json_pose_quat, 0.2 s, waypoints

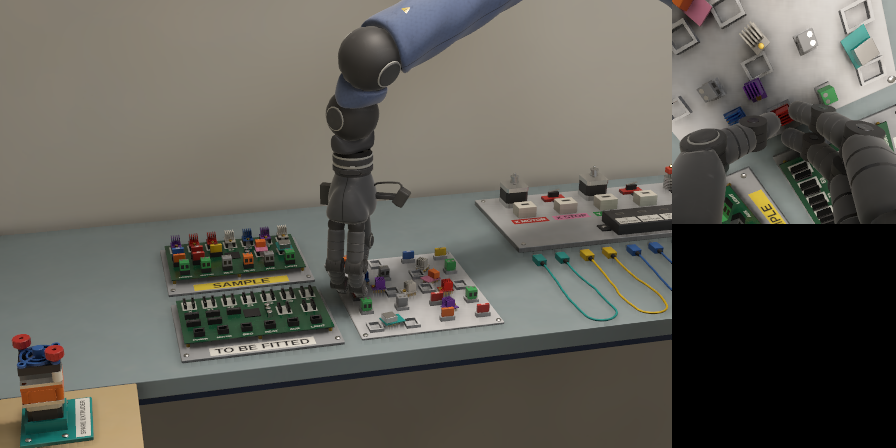R 792 -95 29, -2 2 -100, -25 97 2, 4, tips 0 -15 177, 15 14 179, -15 8 177. Base. Camera 6 1235 774, 48 -78 -39, -85 -52 -1
{"arm": {"position": [0.792, -0.095, 0.029], "rotation": [0.007, 0.128, -0.992, -0.009], "gripper": 0.004, "thumb": [0.000, -0.015, 0.177], "index": [0.015, 0.014, 0.179], "middle": [-0.015, 0.008, 0.177]}, "base": [0.000, 0.000, 0.000]}

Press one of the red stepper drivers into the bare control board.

{"arm": {"position": [0.792, -0.094, 0.029], "gripper": 0.000, "thumb": [0.000, -0.006, 0.173], "index": [0.015, 0.007, 0.176], "middle": [-0.015, 0.006, 0.176]}}
